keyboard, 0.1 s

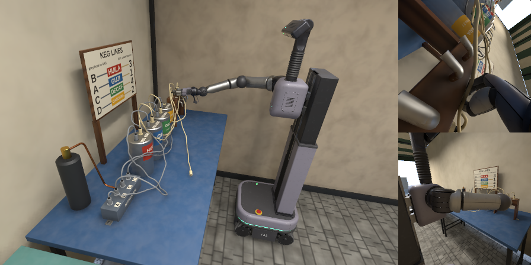R -146 497 1476, -93 7 37, -37 -18 -91, 8, tips 6 32 102, 20 52 107, 4 54 107, -8 36 47. Base. Camera 726, 3 48 88, 100 -5 0

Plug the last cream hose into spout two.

> r3 x8
